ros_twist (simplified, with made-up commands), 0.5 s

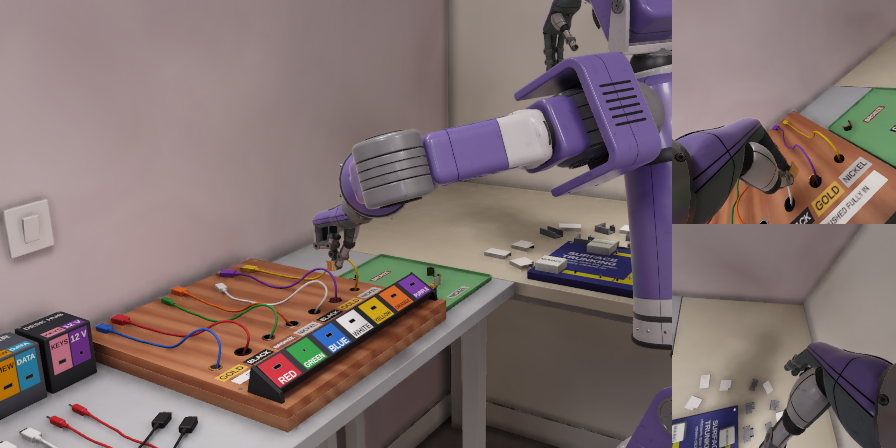R 561 -368 437, -44 18 -88, 83 -29 -47, 96, tips 15 -12 123, 21 106 124, 4 106 125, -13 107 122. L 448 360 134, 18 2 -98, -97 -16 -18, 0, tips 15 -41 124, 17 -53 126, 7 -44 66, -10 -41 59. Base. Camera -763 1141 645, 80 -52 -29, -55 -83 -5

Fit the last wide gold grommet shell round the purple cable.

right_twist: {linear: {x: 0.000, y: 0.000, z: 0.000}, angular: {x: 0.00, y: 0.00, z: 0.00}}
right_gripper: {position: 0.096}
right_thumb: {thumb_x: 0.000, thumb_y: 0.000, thumb_z: 0.000}
right_index: {index_x: 0.000, index_y: 0.000, index_z: 0.000}
right_middle: {middle_x: 0.000, middle_y: 0.000, middle_z: 0.000}
right_ring: {ring_x: 0.000, ring_y: 0.000, ring_z: 0.000}
left_twist: {linear: {x: 0.028, y: -0.022, z: -0.103}, angular: {x: -0.04, y: -0.15, z: -0.05}}
left_gripper: {position: 0.000}
left_thumb: {thumb_x: 0.002, thumb_y: 0.001, thumb_z: 0.002}
left_index: {index_x: 0.000, index_y: 0.000, index_z: 0.000}
left_middle: {middle_x: 0.000, middle_y: -0.002, middle_z: 0.000}
left_ring: {ring_x: 0.000, ring_y: 0.000, ring_z: 0.000}
cmd_vel: {linear: {x: 0.000, y: 0.000}, angular: {z: 0.000}}
